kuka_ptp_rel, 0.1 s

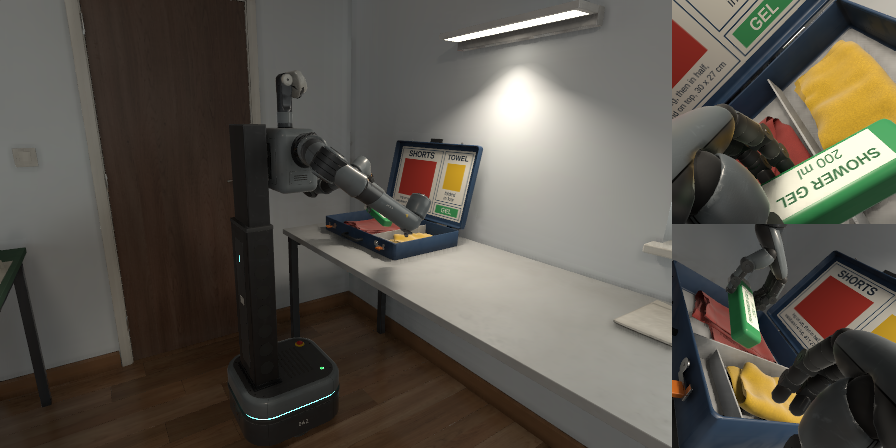R joints -52 78 14 101 -20 53 66, 363 -403 159, 25 36 -90, 53 73 43, 39, tips 17 19 123, 26 75 125, 6 75 124, -15 75 121. L joints 42 8 -65 109 9 -110 76, 439 -104 167, -9 8 -99, -100 0 9, 44, tips 17 -16 124, 26 -77 124, 6 -76 125, -15 -76 121. Torso joints 709. Base. Camera -612 -1503 561, 50 83 -26, 86 -51 0

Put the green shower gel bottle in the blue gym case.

R: PTP_REL {A1 -0.09, A2 0.01, A3 0.13, A4 0.04, A5 0.00, A6 0.02, A7 0.05}
R: GRIP(39.6)
L: PTP_REL {A1 3.13, A2 -1.65, A3 -1.46, A4 -2.61, A5 3.62, A6 -0.17, A7 2.63}
L: GRIP(29.4)
